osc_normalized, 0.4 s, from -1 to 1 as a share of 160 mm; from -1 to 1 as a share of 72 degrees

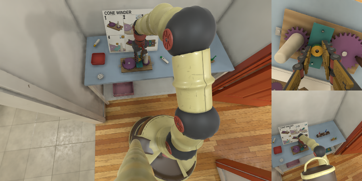R 561 307 74, 0 -1 -100, -63 77 0, 25. Camera 32 208 787, 35 8 -93, 23 -97 0

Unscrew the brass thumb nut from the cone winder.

[0.002, 0.000, 0.000, 0.001, 0.007, 0.681, 1.00]
